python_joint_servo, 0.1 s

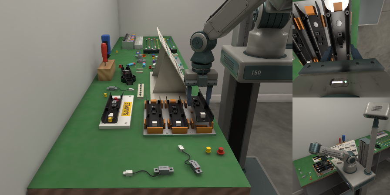R joints 9 59 -55 134 88 44 46, 251 -294 69, 0 -1 -100, -3 100 -1, 57. Torso joints 612. Base. Camera 1066 -452 446, -91 -4 -40, -4 100 -1
arm.servo_j([0.161, 1.026, -0.957, 2.336, 1.529, 0.772, 0.804])
arm.gripper.move(0.057)
torso.move(0.612)
base.move(0.000, 0.000, 0.000)

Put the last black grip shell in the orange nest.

arm.servo_j([0.164, 1.035, -0.952, 2.330, 1.523, 0.773, 0.812])
arm.gripper.move(0.047)
